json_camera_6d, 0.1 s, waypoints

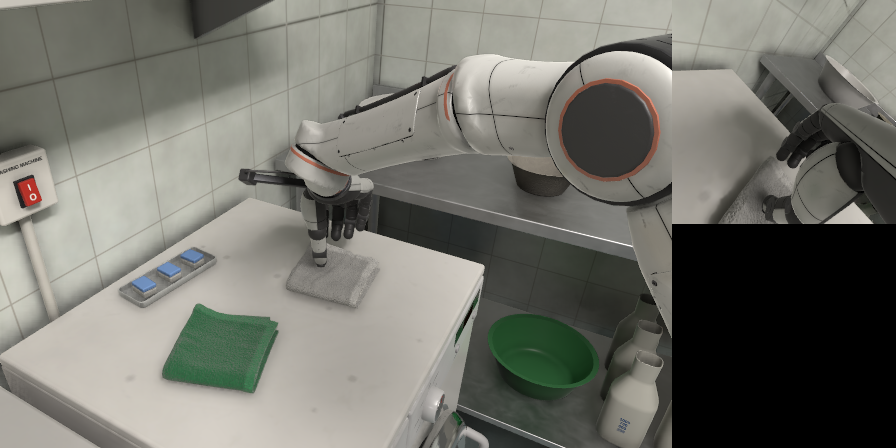R -21 35 955, -1 80 60, 15 -59 80, 54, tips 21 29 177, 30 104 178, 6 104 178, -18 105 173, -39 108 155. Camera 546, 2 -87 -49
{"arm": {"position": [-0.021, 0.035, 0.955], "rotation": [-0.989, -0.097, 0.112, 0.148, -0.588, 0.796], "gripper": 0.054, "thumb": [0.021, 0.029, 0.177], "index": [0.030, 0.104, 0.178], "middle": [0.006, 0.104, 0.178], "ring": [-0.018, 0.105, 0.173], "little": [-0.039, 0.108, 0.155]}}

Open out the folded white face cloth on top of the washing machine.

{"arm": {"position": [-0.019, 0.027, 0.959], "rotation": [-0.988, -0.102, 0.113, 0.151, -0.586, 0.796], "gripper": 0.054, "thumb": [0.021, 0.028, 0.177], "index": [0.030, 0.104, 0.178], "middle": [0.006, 0.104, 0.177], "ring": [-0.018, 0.105, 0.172], "little": [-0.039, 0.108, 0.155]}}
